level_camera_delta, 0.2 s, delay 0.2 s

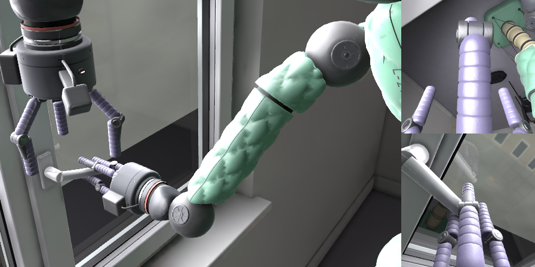R -215 479 769, -81 -2 58, 27 -90 34, 28. L -166 300 515, 0 100 0, 59 0 81, 102. Camera 1727, 0 47 88, 100 0 0

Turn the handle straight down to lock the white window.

R488533486461498525472 L499500501
